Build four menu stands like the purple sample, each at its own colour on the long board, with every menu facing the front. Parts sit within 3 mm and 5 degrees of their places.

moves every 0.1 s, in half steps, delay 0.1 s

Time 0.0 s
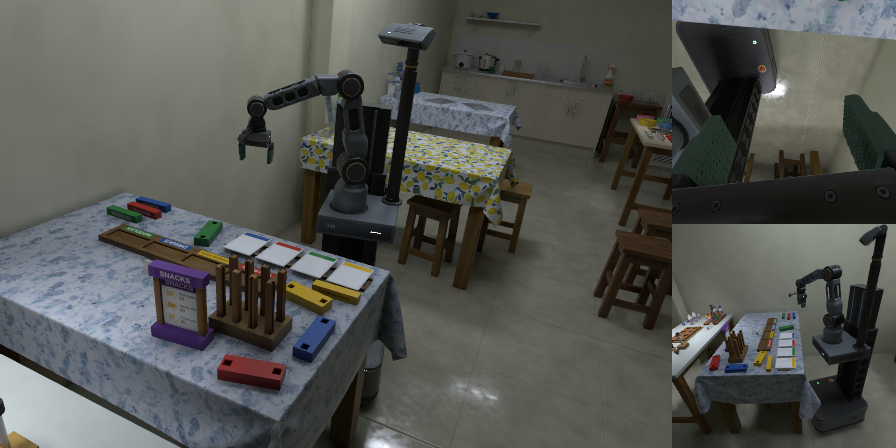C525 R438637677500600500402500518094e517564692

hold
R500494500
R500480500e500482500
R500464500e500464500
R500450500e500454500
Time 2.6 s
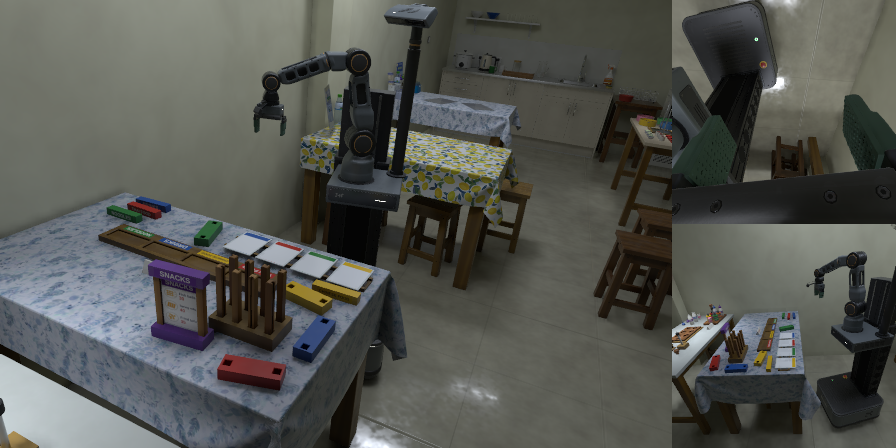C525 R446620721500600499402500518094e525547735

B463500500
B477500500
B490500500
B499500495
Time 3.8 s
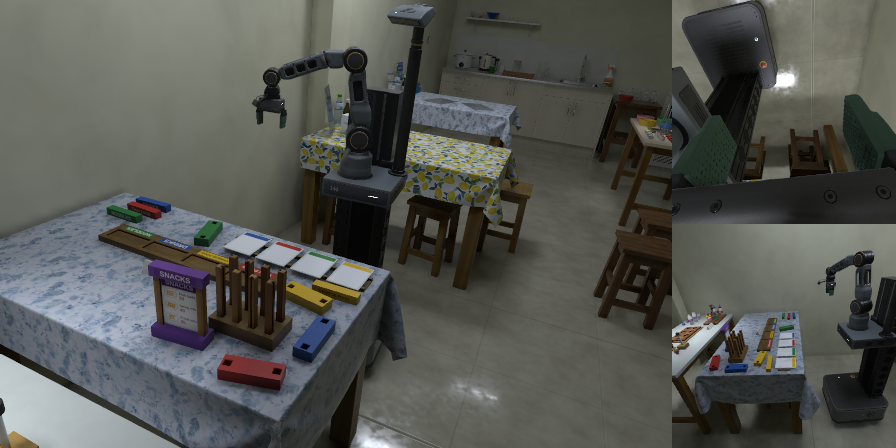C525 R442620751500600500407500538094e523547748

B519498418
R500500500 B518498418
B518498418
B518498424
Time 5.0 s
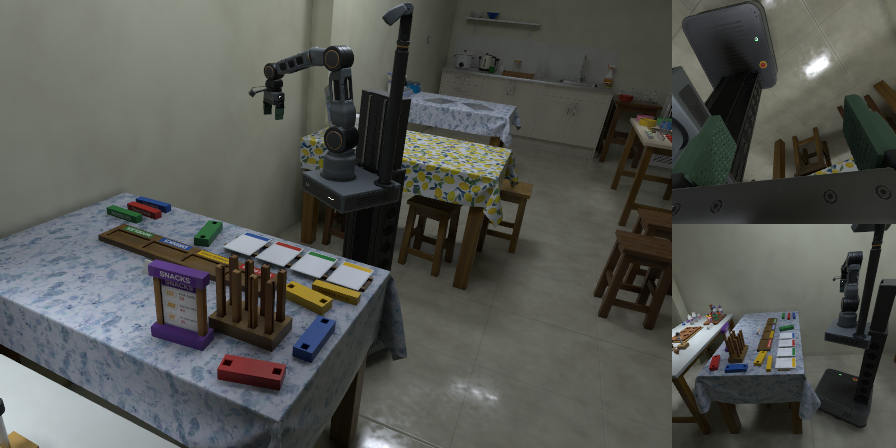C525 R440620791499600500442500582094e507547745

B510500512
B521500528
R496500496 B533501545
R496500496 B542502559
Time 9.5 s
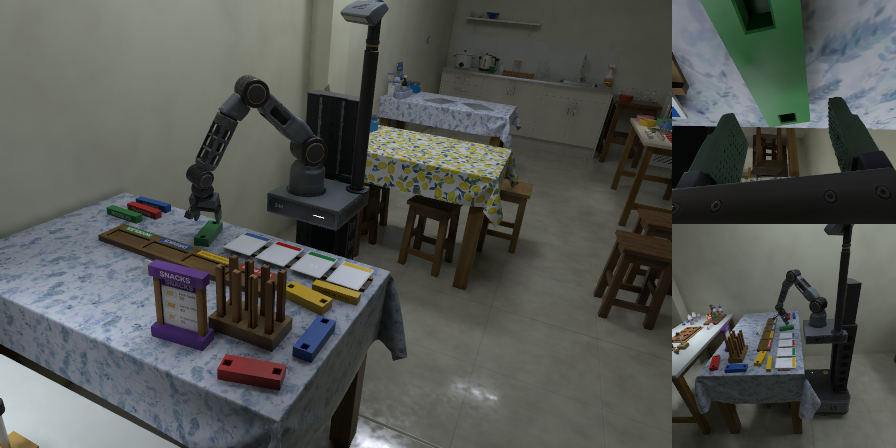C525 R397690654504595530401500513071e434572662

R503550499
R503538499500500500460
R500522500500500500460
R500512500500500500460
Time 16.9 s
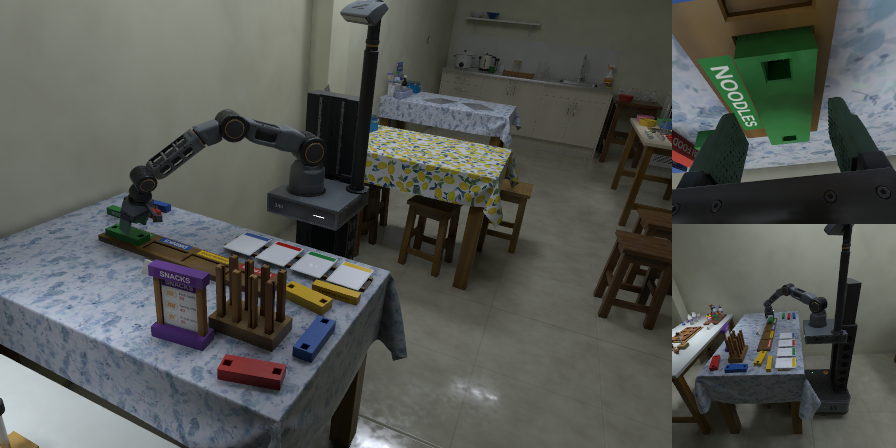C525 R340688626468594510466498406071e418600656

R608492455498474504500
R609494453498474504500
R609494453498476504500
R609496453498476504500
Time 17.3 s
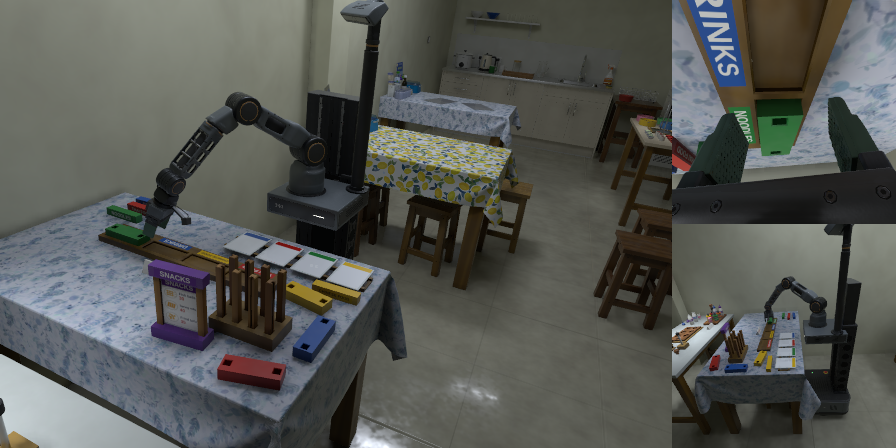C525 R363686617464593502484496401071e430584652

R606496454498474504500
R606496454498474504500
R608496450498474504500
R604498449498476504500
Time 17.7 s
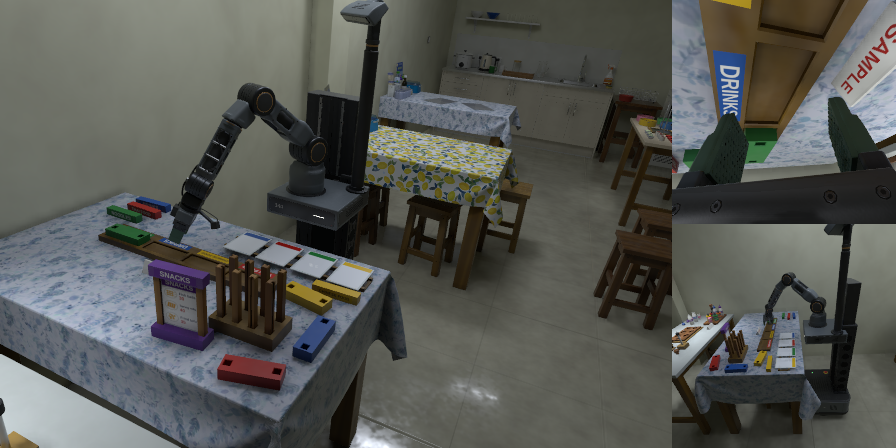C525 R385685607461592494503495400071e441575649

R603498446498476504500
R604496444498474504500
R603496442498474504500
R602496439498476504500
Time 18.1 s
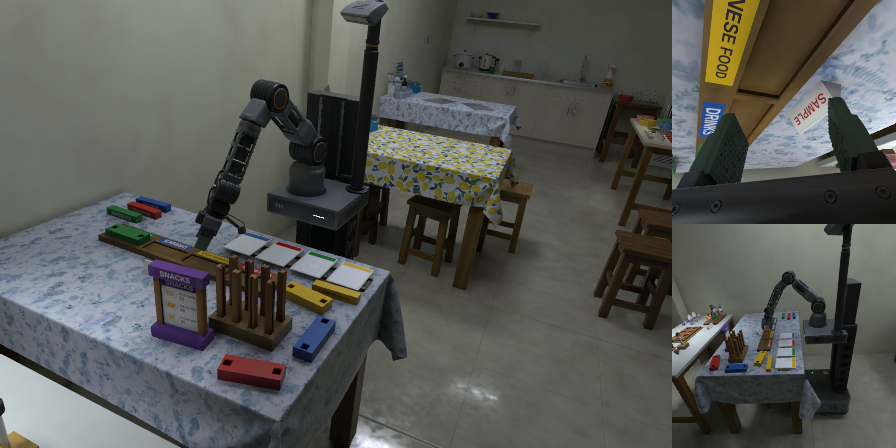C525 R407684596460590486521494402071e452570644

R598496437498476504500
R597496435498474504500
R596496432498474504500
R594496431498474504500
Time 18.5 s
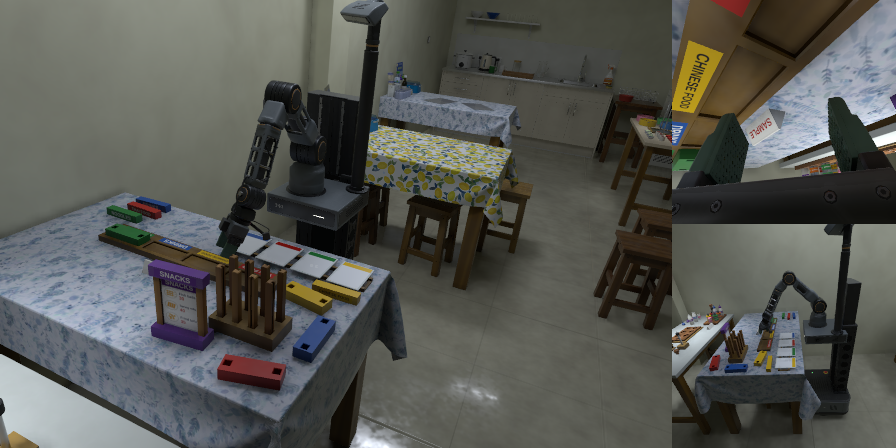C525 R428683582460589478538494408071e464569639

R593496429498474504500
R592496426498476504500
R591496424497476503500
R590496421498474504500
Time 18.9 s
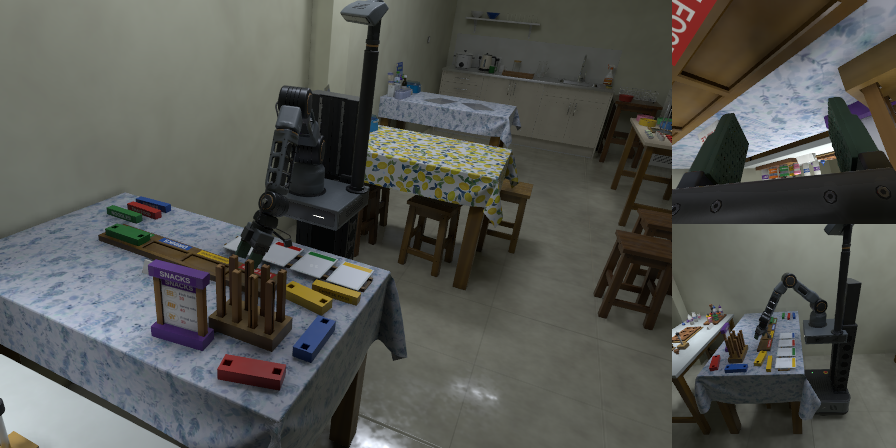C525 R448682567462587470555495416071e474572634

R586496421498474504500
R587496417498474504500
R585496419498474506500
R585496419496474505500
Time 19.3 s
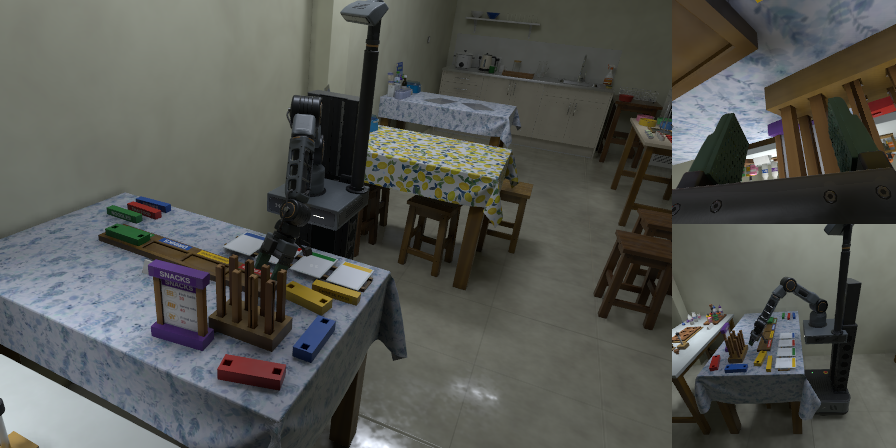C525 R467681550466586462569496428071e483577628

R585496417497474503500
R586498415498474504500
R583500416498474504500
R583502418498476504500
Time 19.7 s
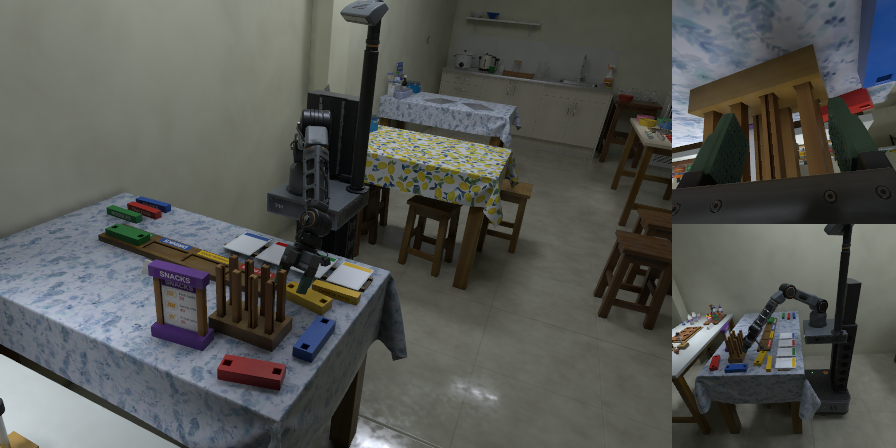C525 R485681533471584455582498442071e491586622

R578506422497476503500
R571512430497478503500
R552516448497484503500
R530516469499490502500
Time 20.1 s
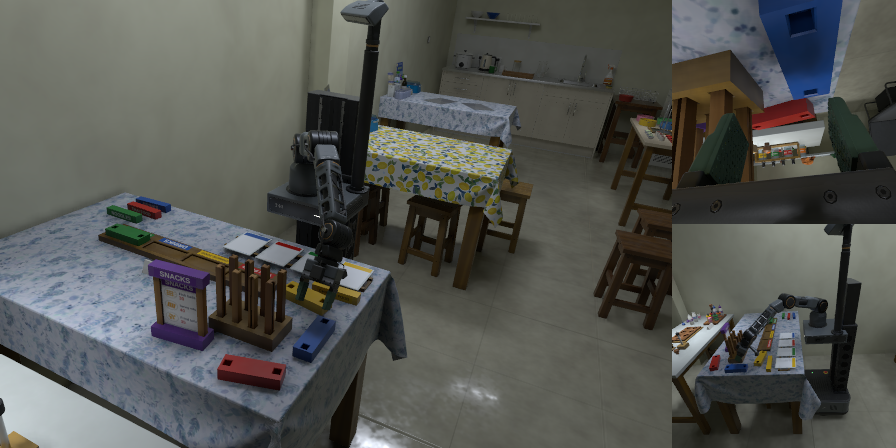C525 R501683517476583450590499456071e498601617

R510510487
hold
hold
hold
hold
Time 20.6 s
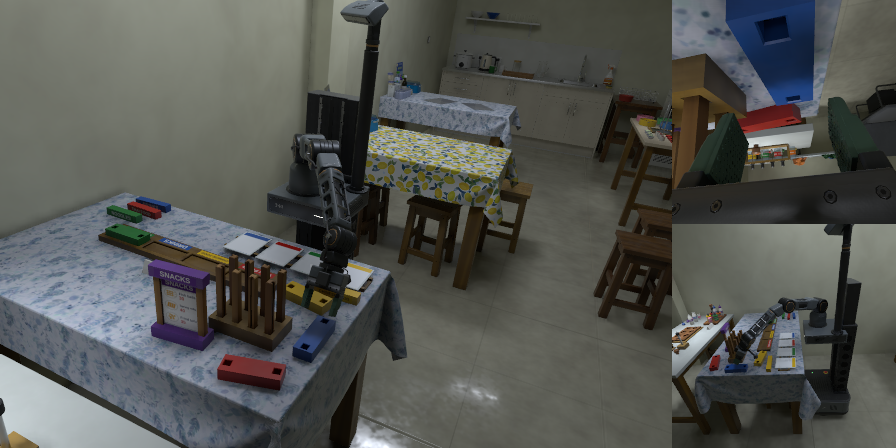C525 R503684515477583449591500459071e500607615

R504516502499498502500
R509536504
R511556505500498500500
R508562501
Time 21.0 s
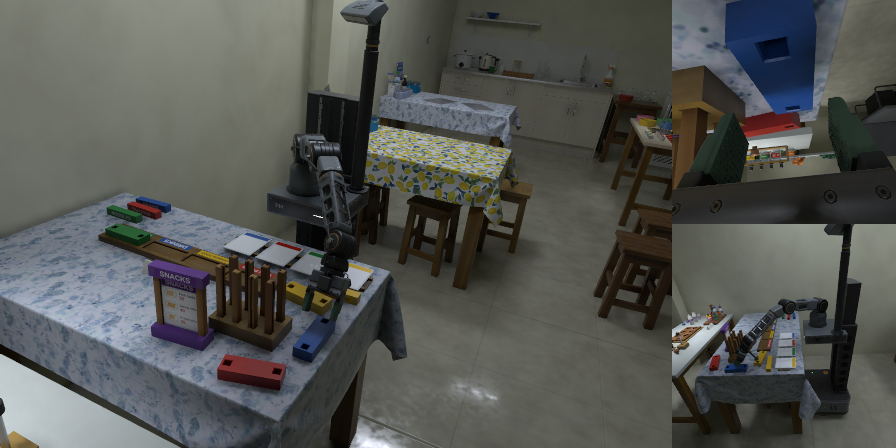C525 R505689515477583449592500460071e500609615

R504558502
R502542501498498499460
R500524500498498499460
R500512500500500500460
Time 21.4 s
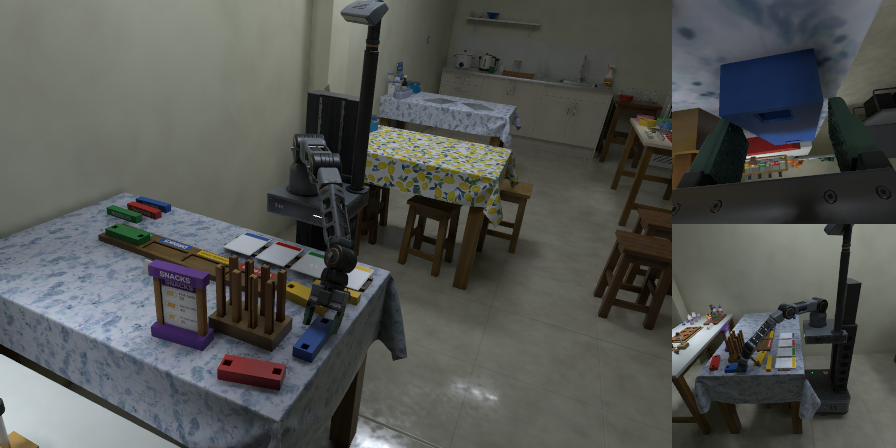C525 R505700515478583448592500461071e501618614

hold
R500500500
R500498500500500500460
R500498500500500500460
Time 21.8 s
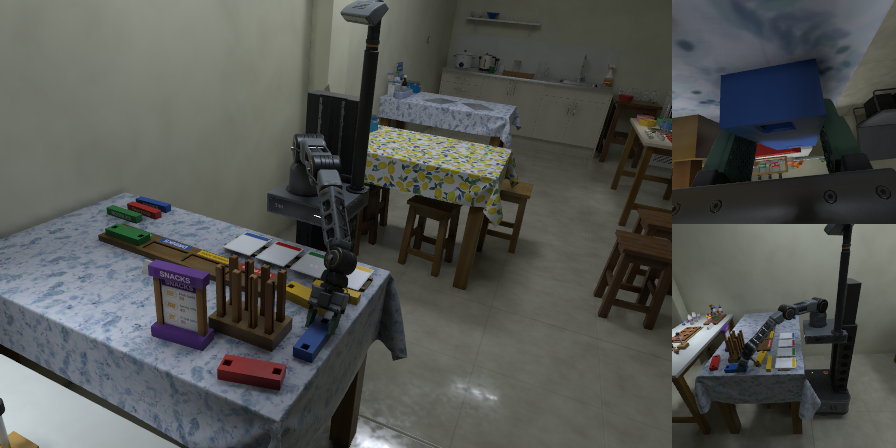C525 R505701515478583448592500461055e501619614

R500498500500500500490
R500498500500500500490
R500498500500500500490
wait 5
R500482500
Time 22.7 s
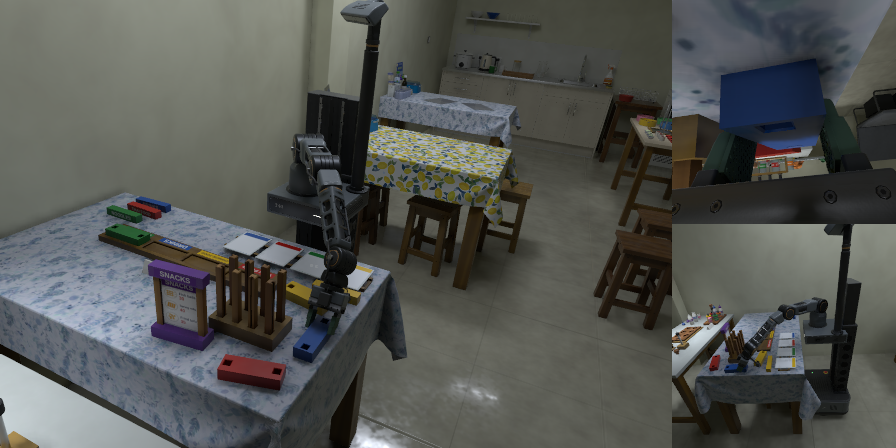C525 R505701515478583448592500461055e501619614

R499466502
R503454512500506500500
R512452527500512500500
R528460551500518500500
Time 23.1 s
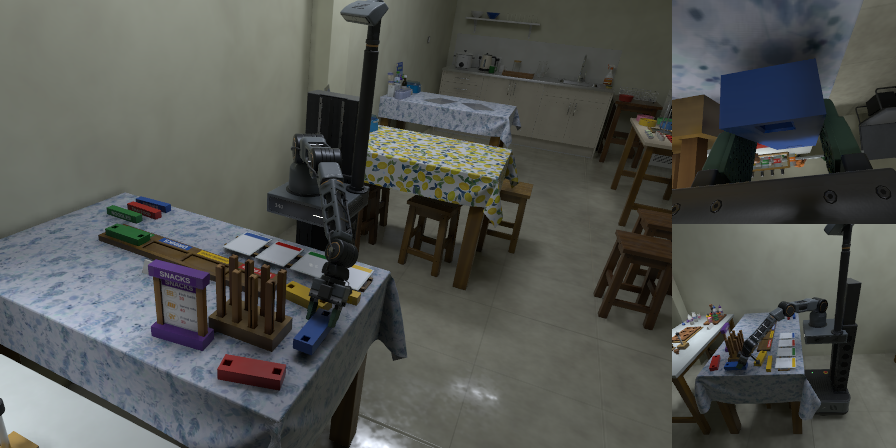C525 R506694517477583449591500458055e501613614

R536470574500520500500
R526484578499520502500
R505488570499518502500
R468490569500520500500
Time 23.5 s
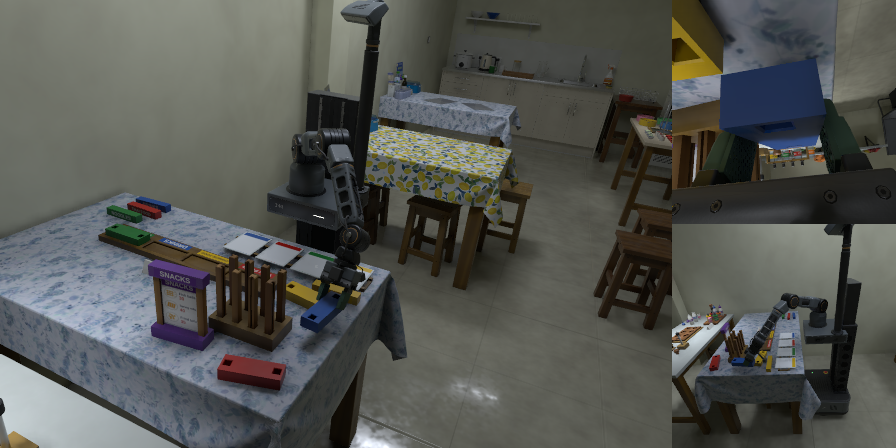C525 R511688533469582453583500445055e506596620

R437484571500524500500
R410480568500528500500
R399480559500528500500
R392482554500528500500
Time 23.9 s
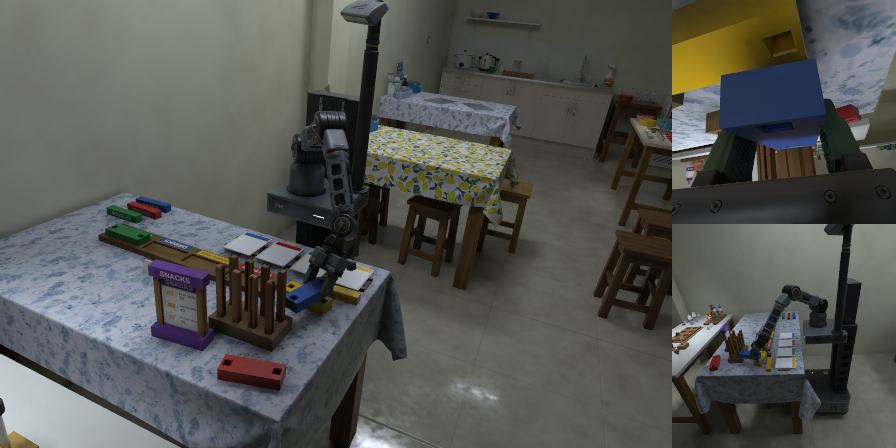C525 R498685545462582458574499432055e503587624

R390482549502528501500
R387480546502528501500
R388480544500528500500
R389482542500528500500
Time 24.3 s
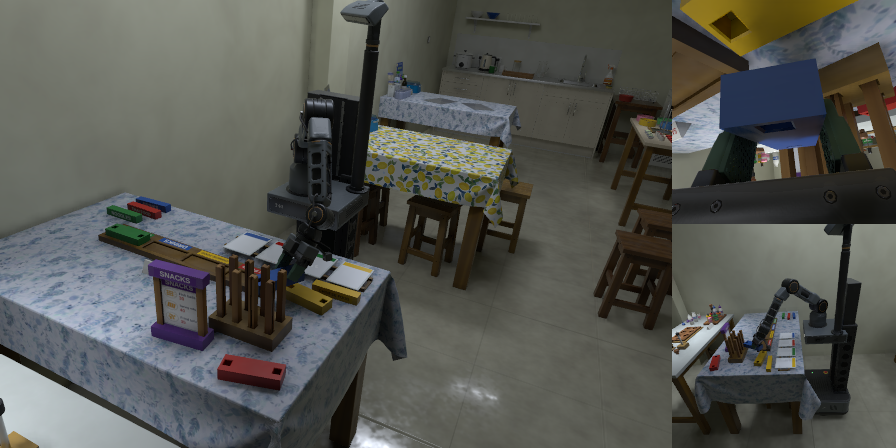C525 R475681555455583467559500419055e493578628

R389482542500528500500
R389482537500528500500
R389480537499528502500
R387480537499528502500
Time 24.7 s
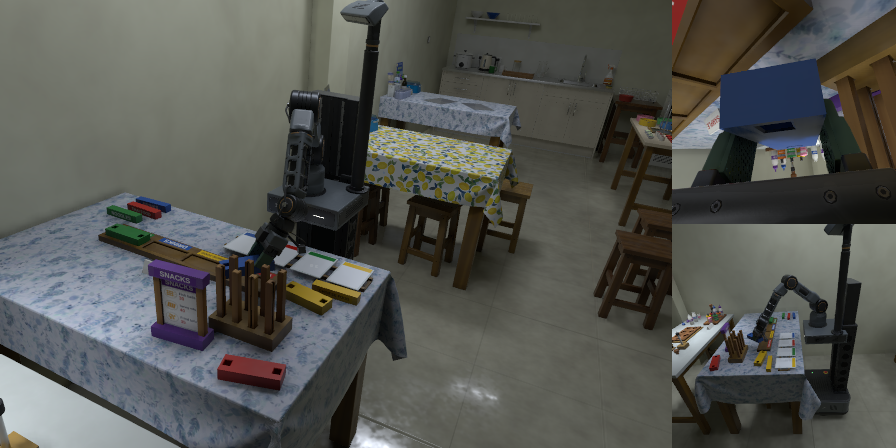C525 R452678564450583476541499409055e482574631

R388482539502526501500
R388484539502526501500
R389486537499528502500
R389488537499528502500
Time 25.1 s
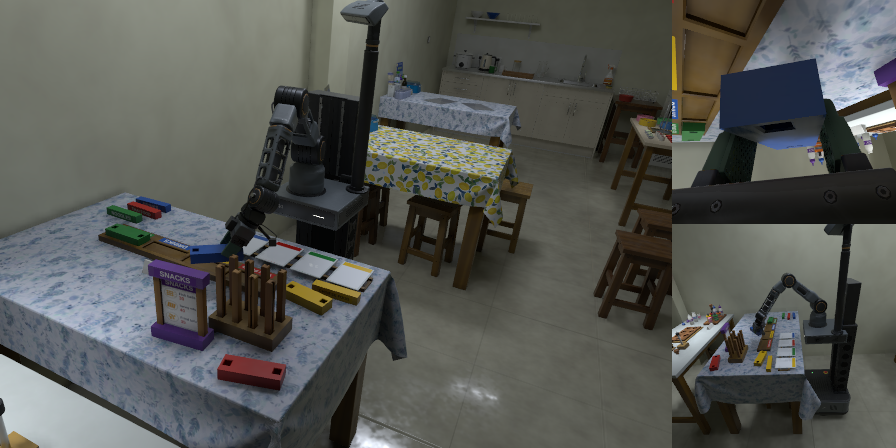C525 R428674572446583487523500403055e471572634

R390492538500528500500
R390494538500528500500
R388498539500528500500
R390502540499526502500
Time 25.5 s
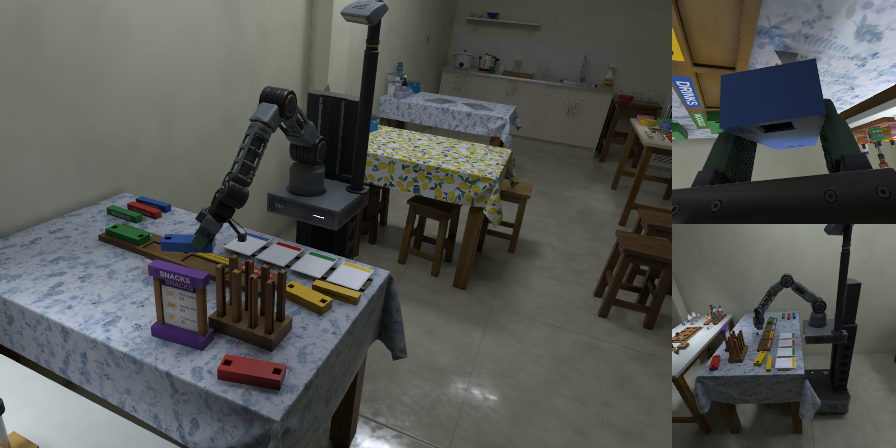C525 R405673580445583498502499400055e460574636

R390504540499526502500
R391510541499528502500
R391518541500528500500
R393526542502528501500
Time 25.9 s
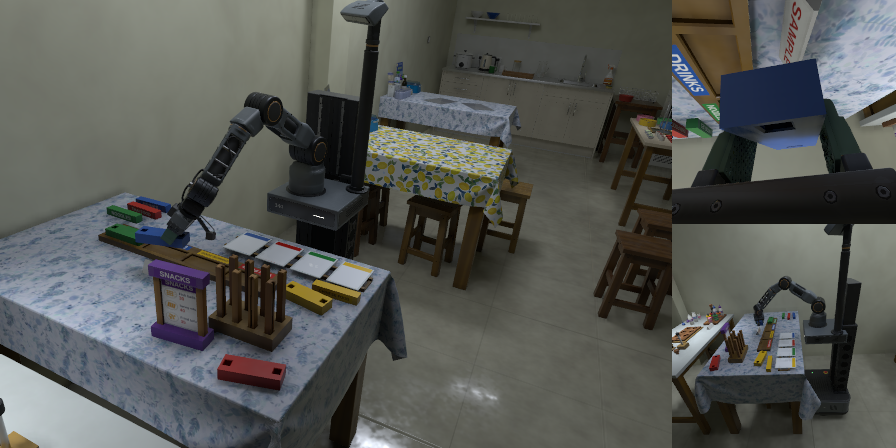C525 R381675588445583509483499402055e448580637

R398534541502526501500
R407542539499524502500
R420546535499524502500
R442540525499518502500
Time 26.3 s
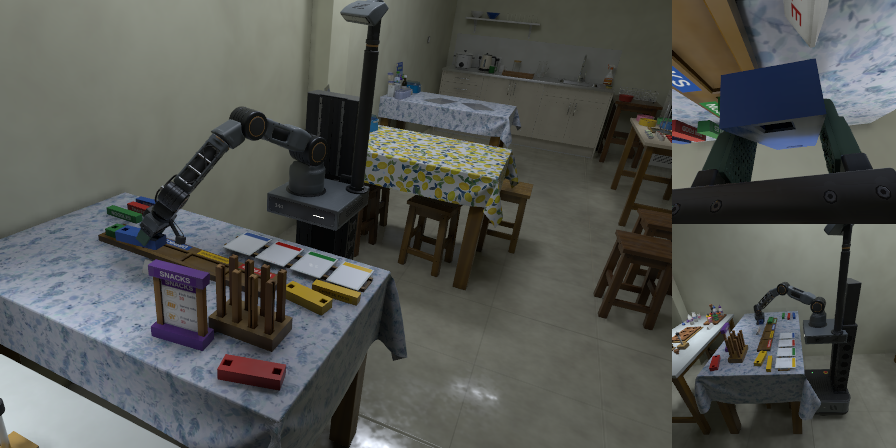C525 R361682597448583519464499407055e436593638

R466528514499510502500
R487514505
R497504501500502500500
hold
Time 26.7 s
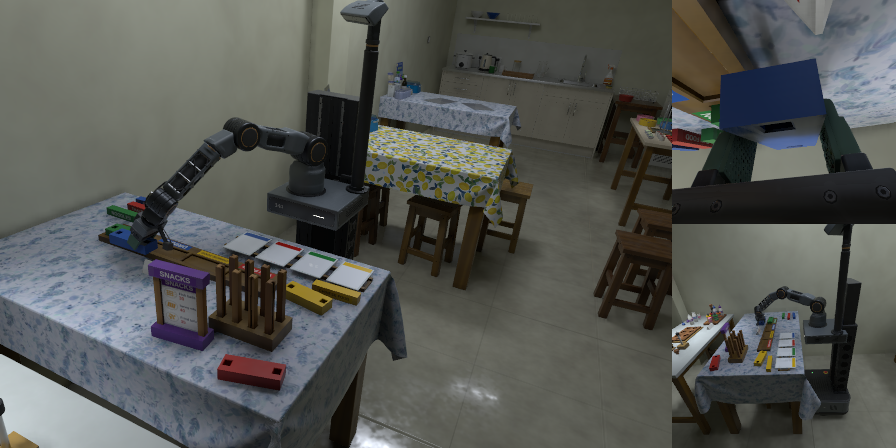C525 R354688599449583523458499409055e431602638

hold
R522502509502500501500
R544504519
R564504527
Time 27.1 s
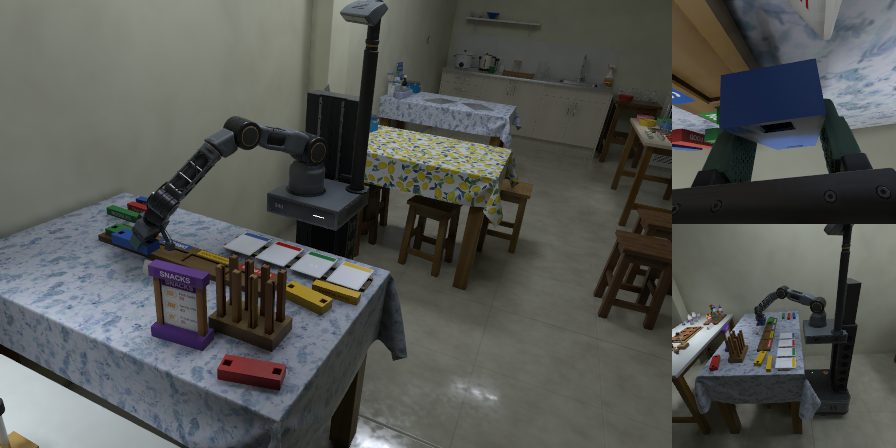C525 R357688601449583524457500410055e431601638

R575504534
R574510536502500501500
R565514532
R543518521
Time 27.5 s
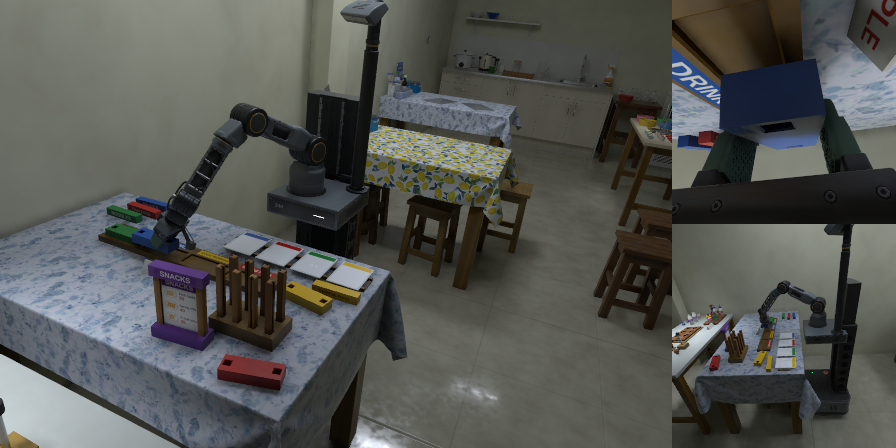C525 R373690608449582524458500409055e438588639

R523518512
R509518504
R502518501
R500516500
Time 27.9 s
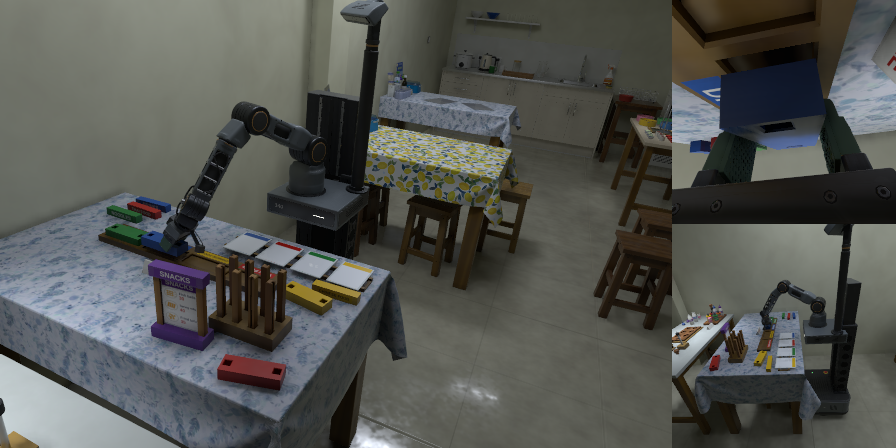C525 R376694610449583524457500410055e438588639

R500516500
R500516500
R500516500
hold
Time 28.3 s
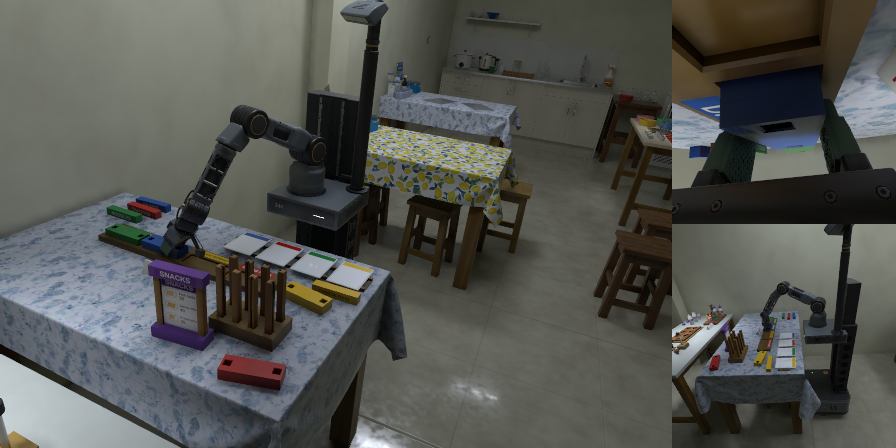C525 R376697610449583524457500410055e437591638

R500504500
hold
hold
R500504500500500500512
R500502500
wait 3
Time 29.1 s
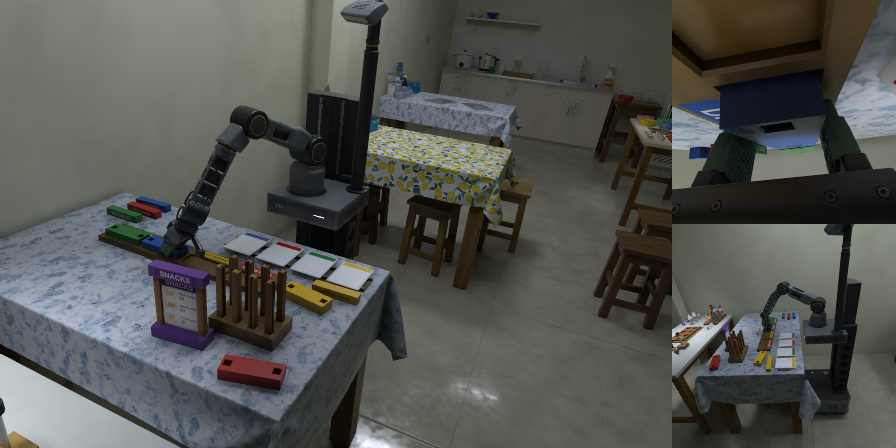C525 R376698610449583524457500410057e437592638

hold
hold
hold
R500484500
R500468500500500500504
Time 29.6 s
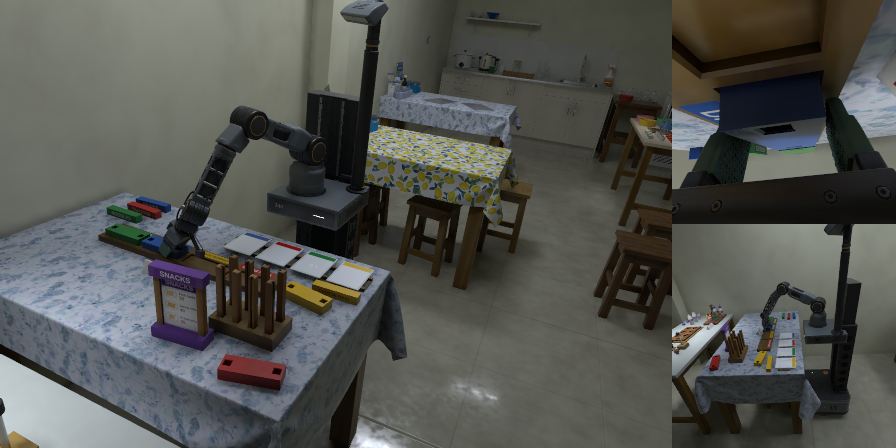C525 R376698610449583524457500410067e437592638

R503460497
R511464494499502497500
R538472481498502495500
R567484470495502491500
